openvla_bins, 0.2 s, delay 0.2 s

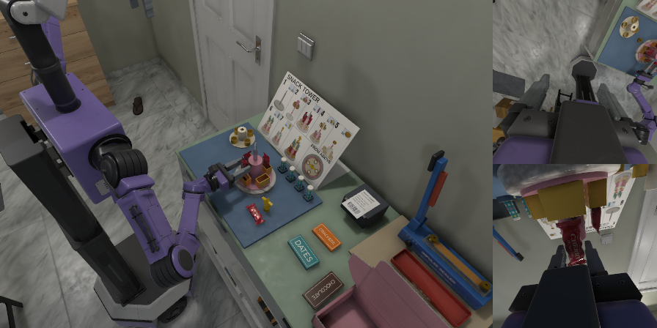R -10 6 1203, 83 -43 36, -56 -63 54, 38. L -369 -548 1142, 1 65 76, 67 56 -48, 94. Base. Camera 1056, 0 -65 -76

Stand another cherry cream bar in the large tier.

127 133 135 128 127 127 0 128 128 128 128 128 128 255 128 128 128
